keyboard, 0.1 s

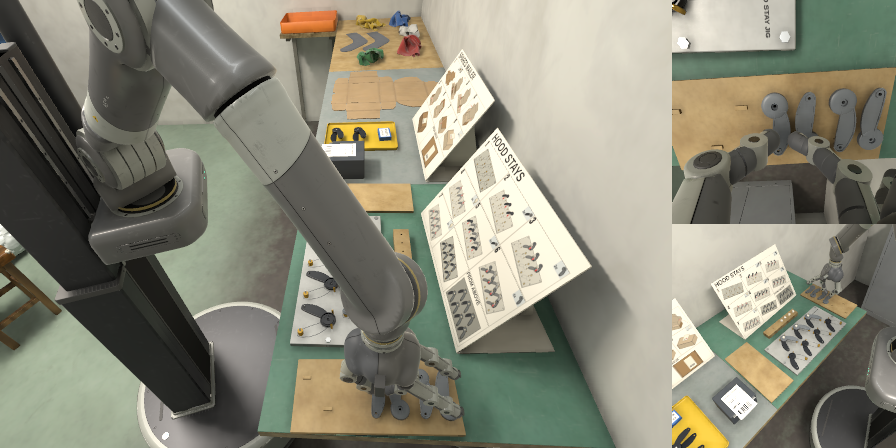R 42 631 255, 2 100 0, 99 -2 -14, 8, tips 0 -17 176, 30 125 157, 0 14 178, -30 123 159. Base. Camera 1485, -4 68 73, 100 6 0

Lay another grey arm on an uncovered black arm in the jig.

> f4
